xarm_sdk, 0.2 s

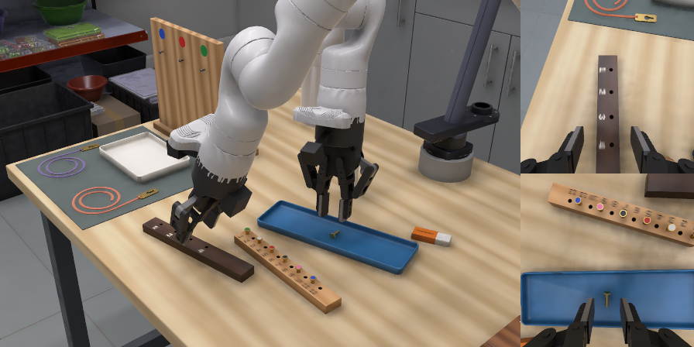R 324 68 64, 15 16 -98, 41 -91 -8, 30. L 531 -3 57, 14 -40 -91, -94 -33 0, 53. Camera 867 750 592, -45 -75 -48, -86 52 -1
right.set_servo_cartesian([323.5, 67.5, 64.0, -175.2, -11.5, 23.5])
right.set_gripper_position(296)
left.set_servo_cartesian([530.8, -3.3, 57.2, -179.9, -24.9, -70.7])
left.set_gripper_position(529)

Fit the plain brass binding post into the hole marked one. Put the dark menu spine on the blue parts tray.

right.set_servo_cartesian([332.3, 77.1, 44.2, -179.5, -7.7, 25.2])
left.set_servo_cartesian([532.5, -10.5, 40.2, -179.9, -24.9, -70.7])
